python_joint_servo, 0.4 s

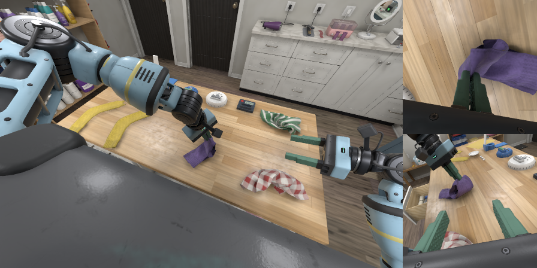R joints 38 28 -7 110 -88 79 -48, 464 -143 1017, 17 92 -34, 98 -18 -2, 68. L joints 121 38 -121 119 68 -51 146, 465 134 931, 31 -19 -93, -78 51 -37, 4. Torso joints 471. Base. Head 22 52. Camera 140 28 1383, 57 23 -79, 37 -93 0
right.servo_j([0.655, 0.481, -0.123, 1.918, -1.538, 1.386, -0.830])
right.gripper.move(0.068)
left.servo_j([2.107, 0.671, -2.119, 2.072, 1.181, -0.896, 2.548])
left.gripper.move(0.004)
torso.move(0.471)
base.move(0.000, 0.000, 0.000)
head.move(0.384, 0.907)

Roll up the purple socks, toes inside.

right.servo_j([0.650, 0.480, -0.124, 1.914, -1.539, 1.384, -0.835])
left.servo_j([1.935, 0.780, -2.003, 2.238, 0.829, -1.063, 2.881])
left.gripper.move(0.003)
torso.move(0.472)
